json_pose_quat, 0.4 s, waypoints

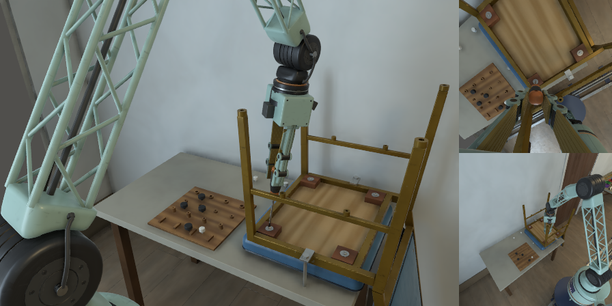R 403 -508 285, 1 16 -99, -100 -2 -1, 31. Base. Camera -447 -189 803, 87 -20 -44, -25 -97 -6
{"arm": {"position": [0.403, -0.508, 0.285], "rotation": [0.060, -0.711, 0.699, 0.051], "gripper": 0.031}, "base": [0.000, 0.000, 0.000]}

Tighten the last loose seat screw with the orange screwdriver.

{"arm": {"position": [0.408, -0.509, 0.281], "rotation": [0.045, -0.436, 0.896, 0.067], "gripper": 0.000}}
